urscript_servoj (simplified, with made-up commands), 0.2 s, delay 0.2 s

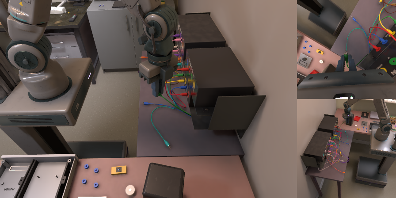R joints -13 24 -32 115 16 48 24, 484 -98 1025, -4 0 -100, 78 63 -3, 11. Torso joints 580. Base. Camera 476 -540 1427, -4 71 -70, 100 1 -4
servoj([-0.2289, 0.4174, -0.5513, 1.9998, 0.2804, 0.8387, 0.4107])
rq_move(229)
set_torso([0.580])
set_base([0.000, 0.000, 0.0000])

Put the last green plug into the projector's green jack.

servoj([-0.4620, 0.3950, -0.7865, 2.0255, 0.3940, 0.8438, 1.1775])
rq_move(255)
set_base([0.000, 0.000, -0.0001])
